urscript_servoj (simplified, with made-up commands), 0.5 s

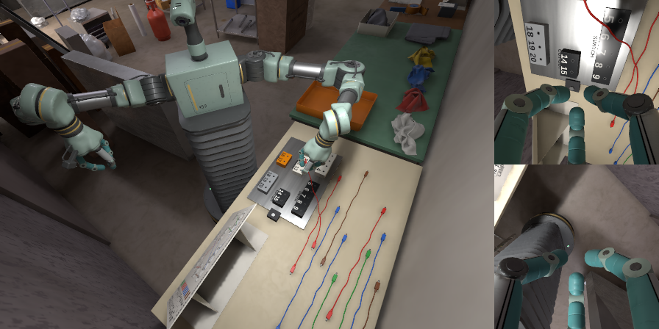R joints 132 67 -99 111 -121 144 -59, 365 -372 428, 0 0 -100, -65 -76 0, 23, tips 0 -20 147, 17 9 146, -17 9 146. L joints 90 59 -86 103 -108 105 88, 462 281 238, -7 -26 -96, 21 94 -27, 19, tips 0 18 147, 15 -8 146, -15 -8 146. Torso joints 438. Base. Camera 899 9 947, -59 7 -80, 25 96 -10
right: servoj([2.2999, 1.1725, -1.7286, 1.9381, -2.1068, 2.5213, -1.0382])
right: rq_move(215)
right: set_thumb([0.000, -0.020, 0.147])
right: set_index([0.017, 0.009, 0.146])
right: set_middle([-0.017, 0.009, 0.146])
left: servoj([1.5747, 1.0275, -1.4956, 1.7975, -1.8914, 1.8292, 1.5435])
left: rq_move(221)
left: set_thumb([0.000, 0.018, 0.147])
left: set_index([0.015, -0.008, 0.146])
left: set_middle([-0.015, -0.008, 0.146])
set_torso([0.438])
set_base([0.000, 0.000, 0.0000])

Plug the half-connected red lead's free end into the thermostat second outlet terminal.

right: rq_move(214)
right: set_index([0.017, 0.010, 0.147])
right: set_middle([-0.017, 0.010, 0.147])
left: servoj([1.6493, 0.8543, -1.6550, 1.6786, -2.0657, 1.8629, 1.1933])
left: set_thumb([0.000, 0.018, 0.146])
left: set_index([0.015, -0.009, 0.146])
left: set_middle([-0.016, -0.009, 0.146])
set_base([0.000, 0.000, -0.0004])
